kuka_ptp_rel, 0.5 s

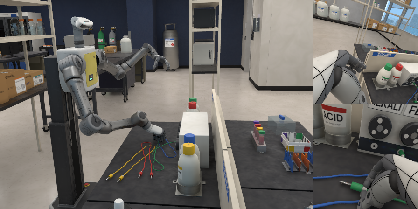R joints 22 30 -60 96 -1 -53 92, 585 -66 3, 6 39 -92, 99 -16 0, 0, tips 18 38 122, 19 61 124, 7 47 80, -11 44 71. L joints 10 59 35 94 101 -90 22, 524 552 407, 0 -77 -64, -100 0 0, 104, tips 9 10 133, 25 -112 135, 7 -113 135, -11 -113 131. Torso joints 826. Base. Camera 842 -1920 772, -14 95 -27, 99 14 -3

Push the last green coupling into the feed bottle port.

R: PTP_REL {A1 2.50, A2 3.14, A3 -0.46, A4 8.29, A5 1.63, A6 -6.48, A7 -1.78}
R: SET_thumb({thumb_x 0.3, thumb_y 9.1, thumb_z -3.7})
R: SET_index({index_x 1.4, index_y -9.8, index_z -5.2})
R: SET_middle({middle_x 0.1, middle_y -0.1, middle_z -4.3})
R: SET_ring({ring_x 0.0, ring_y -0.2, ring_z -3.1})
L: PTP_REL {A1 -0.18, A2 -0.02, A3 0.19, A4 0.21, A5 0.07, A6 -0.01, A7 0.06}
